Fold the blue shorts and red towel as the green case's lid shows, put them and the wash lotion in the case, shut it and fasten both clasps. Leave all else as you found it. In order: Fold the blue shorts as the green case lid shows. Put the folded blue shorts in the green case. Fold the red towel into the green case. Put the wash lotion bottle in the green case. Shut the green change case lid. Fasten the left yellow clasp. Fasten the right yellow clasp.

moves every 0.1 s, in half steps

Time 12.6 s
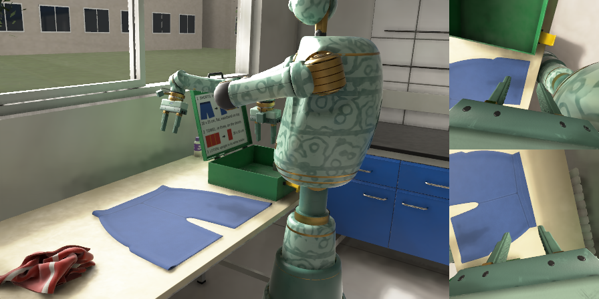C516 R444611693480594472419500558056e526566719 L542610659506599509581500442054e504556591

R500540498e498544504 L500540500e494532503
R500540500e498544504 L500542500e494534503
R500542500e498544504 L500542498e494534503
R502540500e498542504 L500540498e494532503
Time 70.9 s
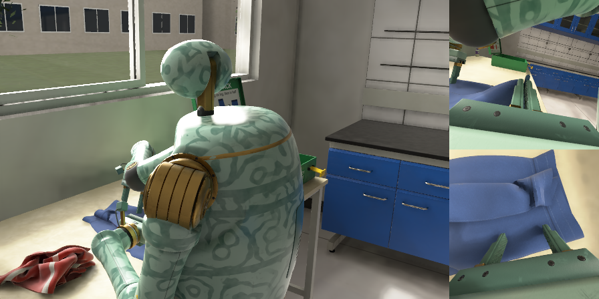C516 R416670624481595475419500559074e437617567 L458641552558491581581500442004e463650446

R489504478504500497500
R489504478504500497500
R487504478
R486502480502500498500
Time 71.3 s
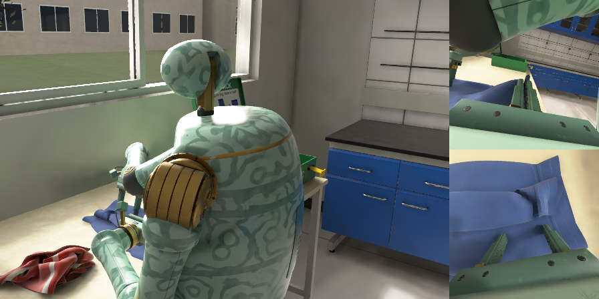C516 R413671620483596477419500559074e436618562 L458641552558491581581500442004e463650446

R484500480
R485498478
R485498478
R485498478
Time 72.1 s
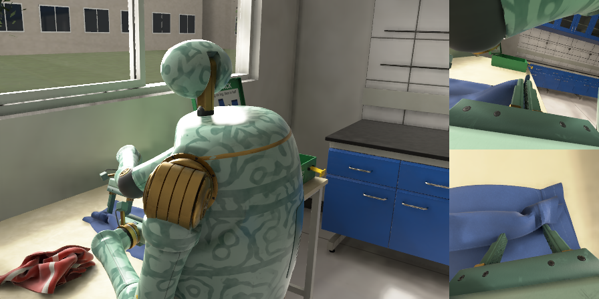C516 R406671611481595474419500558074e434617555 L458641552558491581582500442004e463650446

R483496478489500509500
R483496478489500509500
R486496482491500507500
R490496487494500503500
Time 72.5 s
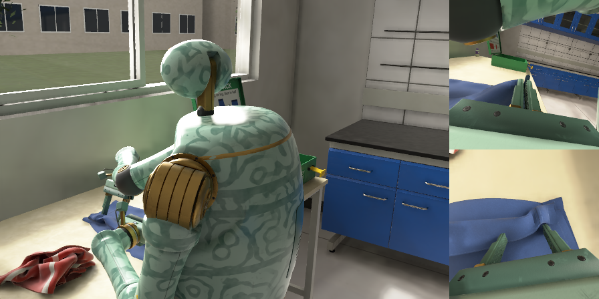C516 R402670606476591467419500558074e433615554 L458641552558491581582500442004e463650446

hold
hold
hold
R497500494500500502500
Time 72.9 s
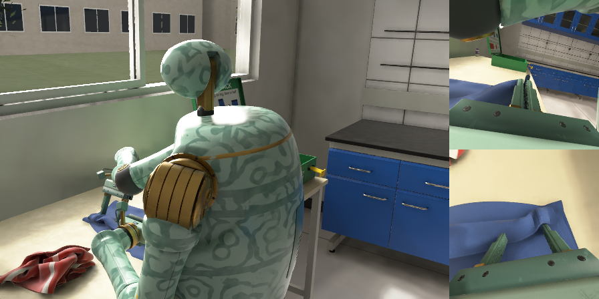C516 R402670605476591466419500558074e433614554 L458641552558491581582500442004e463650446

R493500489
R490500483498500502500
R487500478
R485500476498500502500
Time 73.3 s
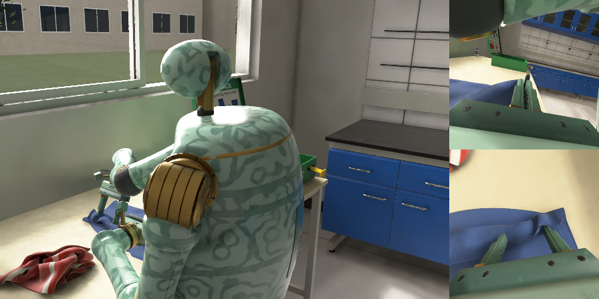C516 R399670601475590465419500558074e432614552 L458641552558491581582500442004e463650446

R485500476
R485500478498500502500
R483500476
R483500478498500502500
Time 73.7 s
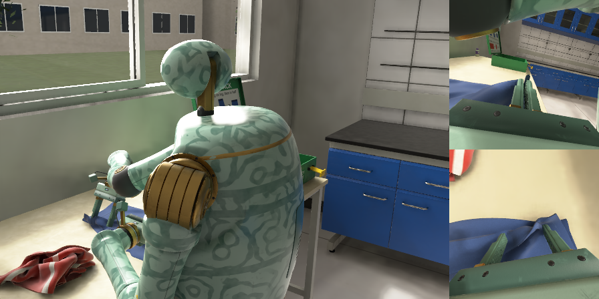C516 R396671597474589464419500558074e432614549 L458641552558491581582500442004e463650446

R483498478
R483498476498500502500
R483500476
R485500478
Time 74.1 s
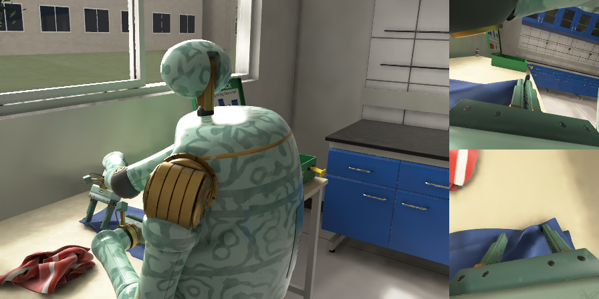C516 R392671592473589463419500559074e432613545 L458641552558491581582500442004e463650446

R485500478498500502500
R488498482
R491498489
R495498493
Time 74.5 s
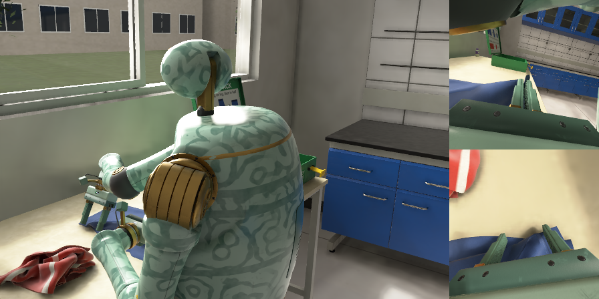C516 R389671588472588462419500559074e432613543 L458641552558491581582500442004e463650446

hold
hold
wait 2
R502484502502500500500
R503466504504500499500
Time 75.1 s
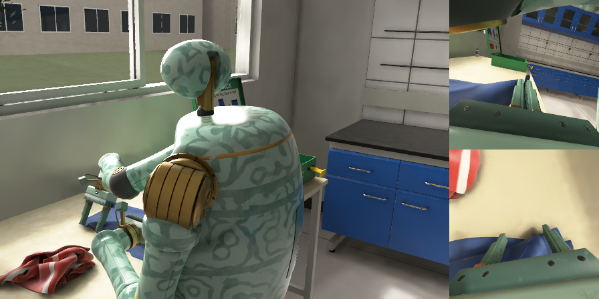C516 R389669588472588462419500559074e431612543 L458641552558491581582500442004e463650446

R513450510504500497500
R522444519507500495500
R531446528507498493500
R536450533507498493500
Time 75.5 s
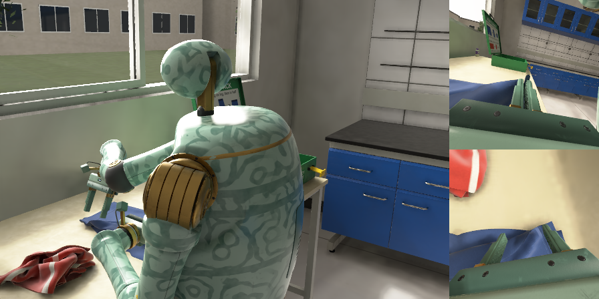C516 R393659592476591467419500558074e429607542 L458641552558491581581500442004e463650446

R544456538507500495500
R549460542507500495500
R555464545507500493500
R555466547509500493500
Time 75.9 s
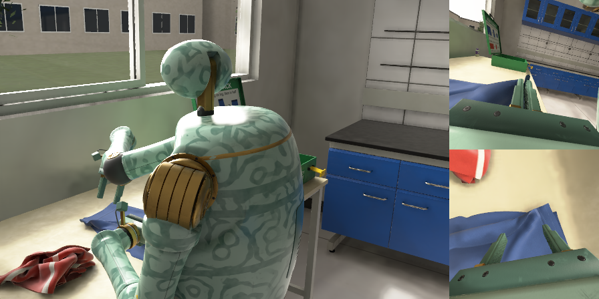C516 R402651600479593471419500558074e427603546 L458641552558491581581500442004e463650446

R556468549509500495500
R556468549507500495500
R557468547507500493500
R557466547507500493500e496476536
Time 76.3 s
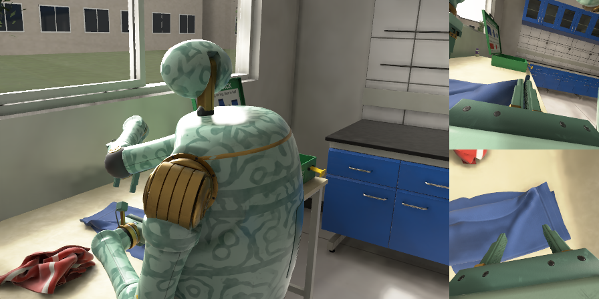C516 R415643612483596477419500558074e426600553 L458641552558491581582500442004e463650446

R557466547509500495500e495470538
R553468547509500495500e499474538
R544474538507500495500e500482532
R533480528504500497500e501484524
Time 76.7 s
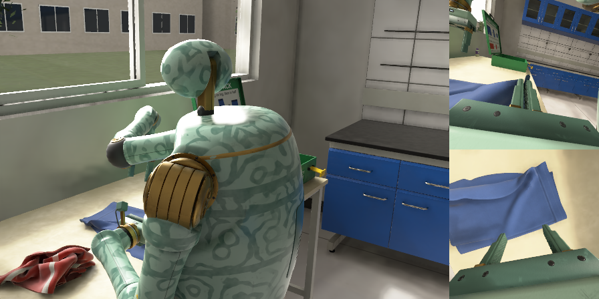C516 R426637621486597482419499558074e426595560 L458641552558491581582500442004e463650446

R518490514e501490512
hold
R500500498500500498500
hold
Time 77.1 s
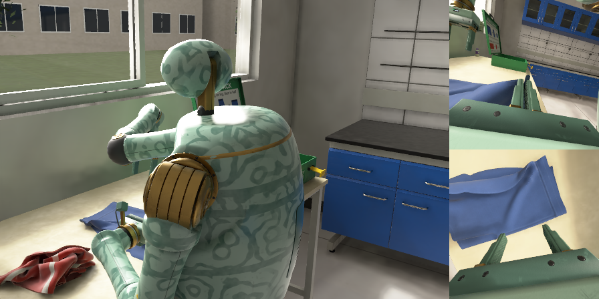C516 R428635623487598483419500558074e426593562 L458641552558491581582500442004e463650446

R500500498
R503508494 L500500498
R501518488498500502500 L498502498
R500532480496500503500 L497504496
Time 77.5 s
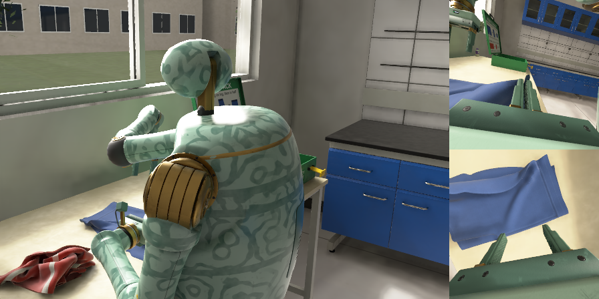C516 R429637622488598483419500558074e426595561 L458641552558491581582500442004e463650446

R501542474496500503500 L497504496498500502500
R504546470496500503500 L497504494
R504544470496500503500 L497502494
R504544470496500503500 L497504494498500500500
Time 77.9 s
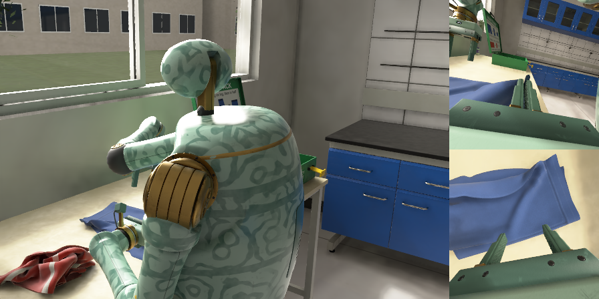C516 R429646617485597479419500558074e427600557 L457642551558492581582500442004e462650445

R502544470494500503500 L497506496498500502500
R502546470494500503500 L497506496
R503546472496500503500 L495504495
R502544470496500503500 L495504493498500500500
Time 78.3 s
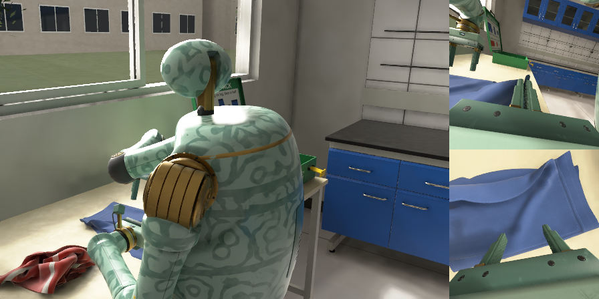C516 R429656611483595475419501558074e428605552 L456643550558494581582500442004e462650444

R498542468496500503500 L497504494498502502500
R494538467496500503500 L497504496
R490536465496500503500 L497504496498500502500
R485532462 L497504496
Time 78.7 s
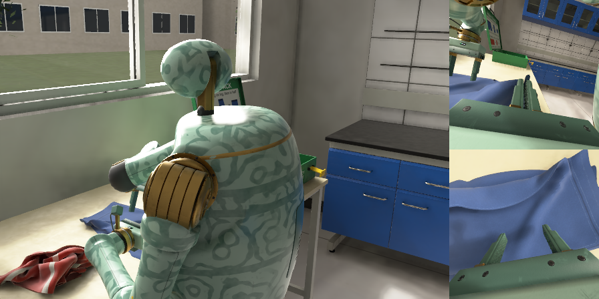C516 R428666603480594472419500558074e430610547 L455644549558496581581500442004e460650443

R483528462498500502500 L497504494
R486522466496500501500 L497504494
R489516476
R496508487 L498502500
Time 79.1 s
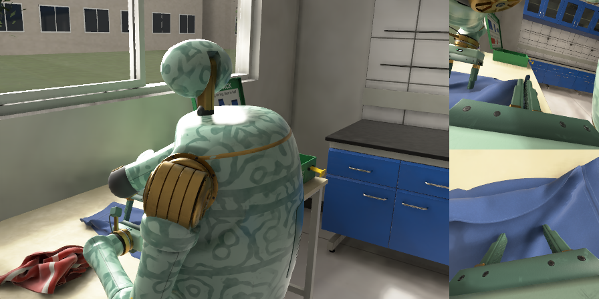C516 R425671596479593470419501558074e431612541 L454645548558496581581500442004e460650442

R499502496500500502500
hold
R500498500
hold
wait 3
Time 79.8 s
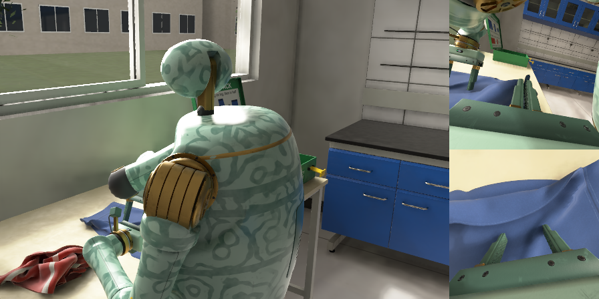C516 R424671595478593470419500558074e431612541 L454645548558496581581500442004e460650442

R499500496502500498500
R493500489
R490500483504500499500 L502498498
R486498480504500499500e499494474
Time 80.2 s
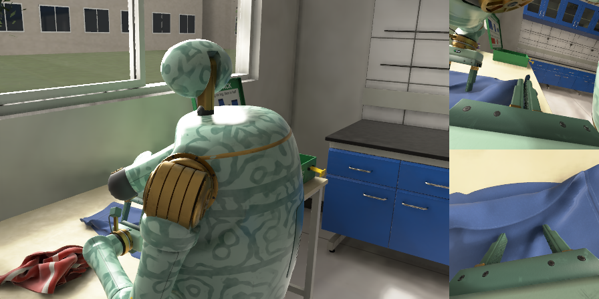C516 R423671593479594471419500558074e432612538 L454645548558496581581500442004e460650442

R484498482504504499500e478448481
R485500478504502497500e459400491
R487500474502498496500e464396498
R487500472e476418499
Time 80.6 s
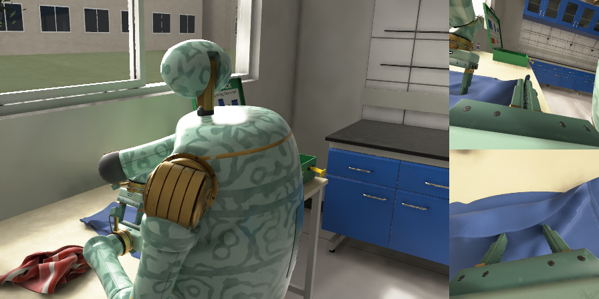C516 R420672589480594474420500559074e426597535 L454645548558496581581500442004e460650442

R485498474498498500500e488446499
R483498474496498501500e495468495
R483496474496498503500e497476496
R483498474493500505500e496478498 L500500500
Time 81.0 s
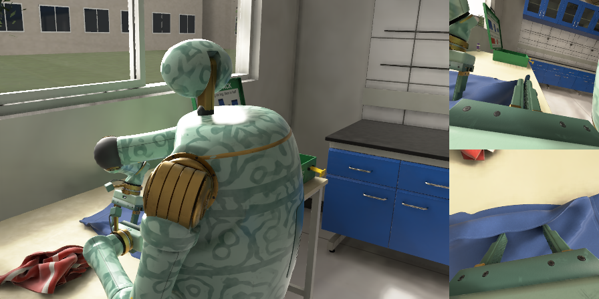C516 R416671583480594472418500558074e424588534 L454645548558496581581500442004e460650442

R481496474491500507500e496480503
R481494475489500509500
R481494475487500508500
R481494475487500508500
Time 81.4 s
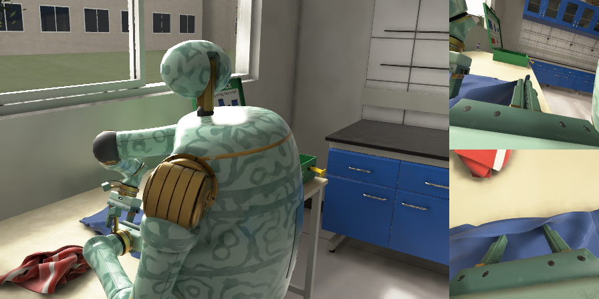C516 R412671578475590465419500558074e423584535 L454645548558496581581500442004e460650442

R481494475489500509500
R481496475491500507500
R481500475494500503500
R483500476496500503500
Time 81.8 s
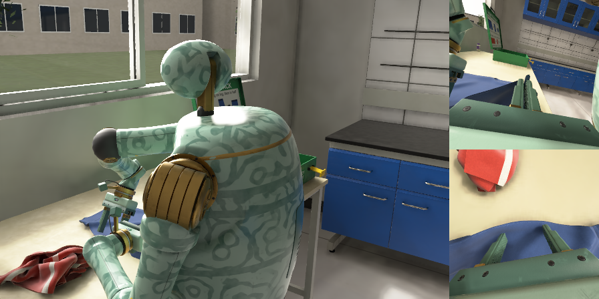C516 R408670573471586459419500558074e423583535 L454645548558496581581500442004e460650442

R483500476
R483500476498500502500e501486494
R483500476496500501500e500482500
R483498478496500503500e498478502
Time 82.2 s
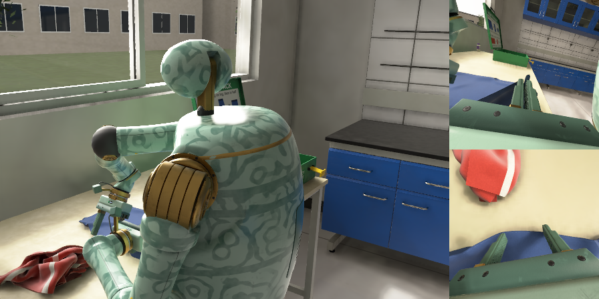C516 R404670568469585457419500558074e423580534 L454645548558496581581500442004e460650442

R483500476e498482500
R483500478498500502500e500486498
R486500480498500502500e500490498
R492500487e500494500
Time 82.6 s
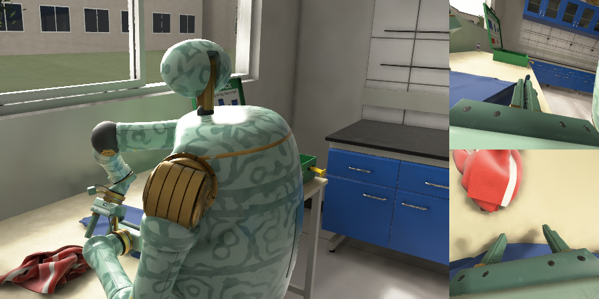C516 R400670563468583455419500558074e423577533 L454645548558496581581500442004e460650442

R497500494
R498498498
hold
hold
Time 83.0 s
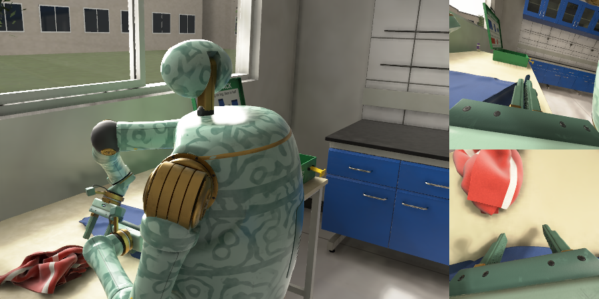C516 R400670562468583455419500558074e423577533 L454645548558496581581500442004e460650442

R496488498493500505500
R493476495489500509500
R492458499487500510500
R494442503489500509500
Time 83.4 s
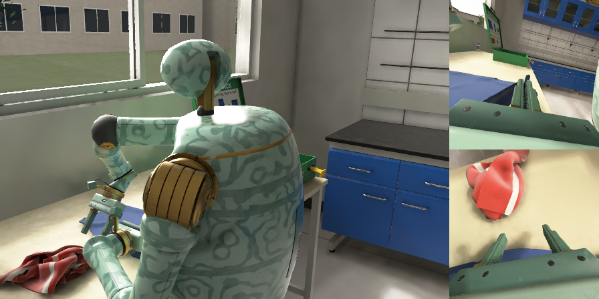C516 R398664562463578449419500558074e423574536 L454645548558496581581500442004e460650442

R501436512500500500500
R509436521511500491500
R519438528516500488500e509454477
R524442537516500488500e509450493
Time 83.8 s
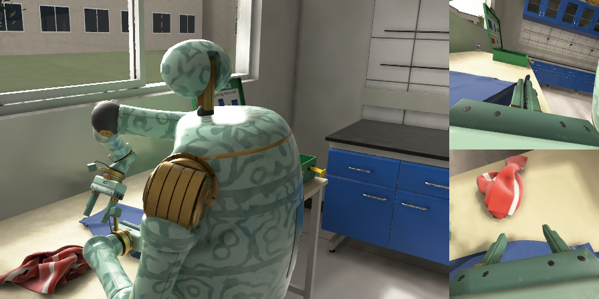C516 R401651567467583455419499558074e424564534 L454645548558496581581500442004e460650442

R531448546514500488500
R536454553513500490500
R542460555513500490500
R543464560511500489500
